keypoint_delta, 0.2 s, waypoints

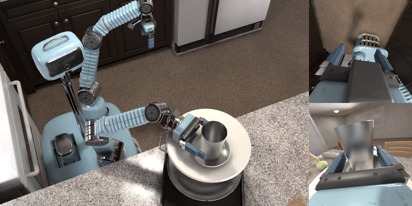R 156 995 563, 79 -4 -61, -61 0 -79, 94. L -73 1263 1341, 0 100 0, 37 0 -93, 94. Camera 2223, -2 81 59, 100 3 0

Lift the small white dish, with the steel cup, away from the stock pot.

R503501498499499501499499501 L500500500499500500499500500
